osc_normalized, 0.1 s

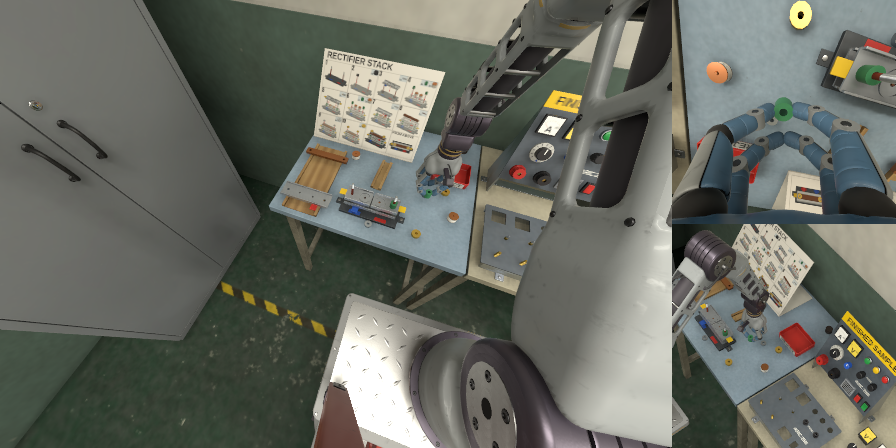R 709 74 916, 1 0 -100, -25 97 0, 15, tips 18 -16 146, 18 15 146, -18 6 143, -18 -7 143. Camera 187 210 1502, 46 15 -88, 31 -95 0

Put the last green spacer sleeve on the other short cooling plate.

[-0.028, 0.129, 0.045, -0.001, -0.003, -0.048, 1.00, 0.000, 0.000, 0.000, 0.000, 0.000, 0.000, 0.000, 0.000, 0.000, 0.000, 0.000, 0.000]
